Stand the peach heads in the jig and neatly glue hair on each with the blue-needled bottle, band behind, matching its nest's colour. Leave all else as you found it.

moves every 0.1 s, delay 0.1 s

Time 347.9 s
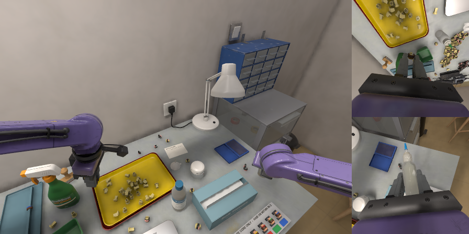C537 R582637351531580552586499449035e624572271 L432624327480598499503500400017e393536267

R501500499 B484501435
B483501429
L501500500 B482501423
B481501418
L501500500 B480502416
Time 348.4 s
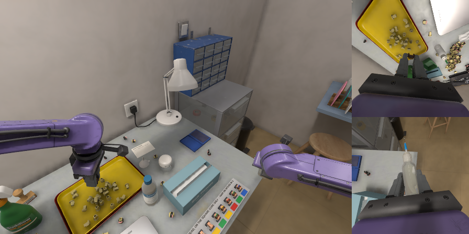C537 R583637351531580552586500449035e624572272 L433624327480598499503500400017e393536267

B480502413
R500499499 B479502411
B479502411
R500499499500501500500 B479502411
B480502413
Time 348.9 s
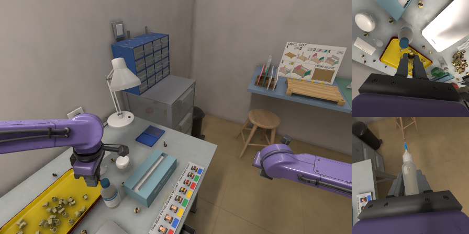C537 R583637351531580552586500449035e624572273 L433624327480598499503500400017e393536267

B480502415
B481502418
B482502422
B483502428
B484501434
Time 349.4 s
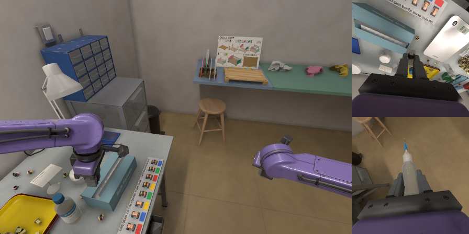C537 R583637351531580552585500448035e624572272 L433624327480598499503500400017e393536267

R499500501 B486501440
B488501447
R499500501 L499500500 B489501454
R499500501 B491501463
L499500499 B493501471
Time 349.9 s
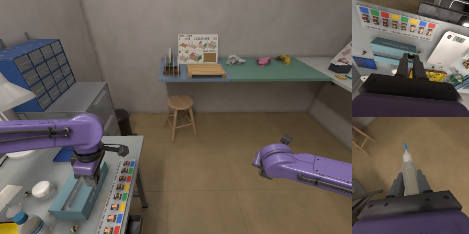C537 R583637351532580551585500448035e624572270 L433624327480598499503500400017e393536268

R498499500 B496501480
L498501500 B498501489
R498500501500499500500
hold
hold
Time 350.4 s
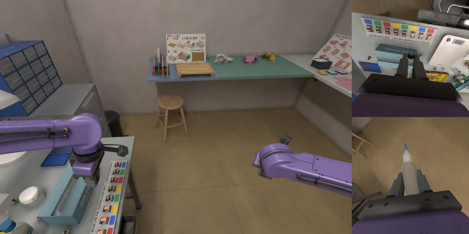C537 R582637351531580552586500448035e625571268 L432624327480598499503500400017e394536269

hold
L500501500 B500500500
L500511499e504499503
L499525499e511497508
L498546498e523494516
